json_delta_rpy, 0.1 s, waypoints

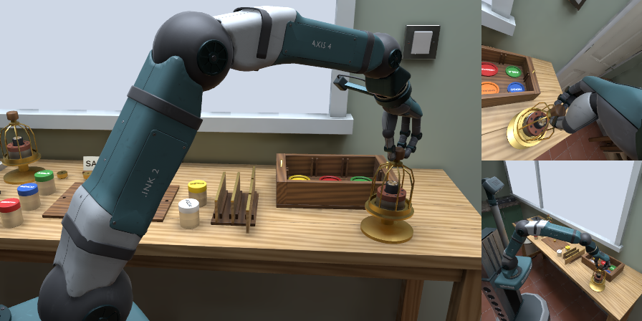R 702 -2 183, 1 0 -100, 100 -2 1, 20, tips 15 29 124, 24 64 126, 6 63 125. Camera -57 -495 516, 55 74 -38, 80 -60 -1

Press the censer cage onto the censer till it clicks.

{"arm": {"position": {"x": -3.0, "y": 0.8, "z": -10.3}, "rotation": {"roll": 0.2, "pitch": 0.5, "yaw": 0.3}, "grip": 0.06, "thumb": {"thumb_x": 2.0, "thumb_y": 17.6, "thumb_z": -5.5}, "index": {"index_x": -1.9, "index_y": -9.0, "index_z": -3.0}, "middle": {"middle_x": -0.7, "middle_y": -7.0, "middle_z": -2.8}}}
